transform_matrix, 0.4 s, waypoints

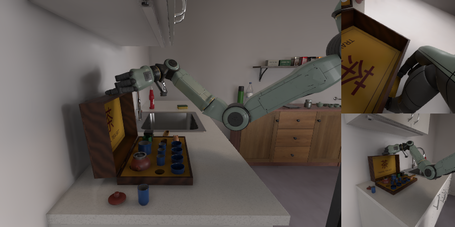R 865 -86 284, 96 3 -27, -3 100 0, 36, tips 21 16 149, 20 90 150, 8 54 76, -13 52 67. Base. Camera 628 582 354, 3 -97 -23, -100 -3 0
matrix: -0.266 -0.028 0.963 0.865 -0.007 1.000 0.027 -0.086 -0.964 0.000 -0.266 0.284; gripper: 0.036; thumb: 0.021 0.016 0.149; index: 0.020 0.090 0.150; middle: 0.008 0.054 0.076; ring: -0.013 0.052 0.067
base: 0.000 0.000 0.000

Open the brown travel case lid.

matrix: -0.257 -0.028 0.966 0.865 -0.005 1.000 0.028 -0.086 -0.966 0.002 -0.257 0.284; gripper: 0.045; thumb: 0.020 0.010 0.149; index: 0.020 0.099 0.150; middle: 0.008 0.053 0.081; ring: -0.013 0.050 0.072
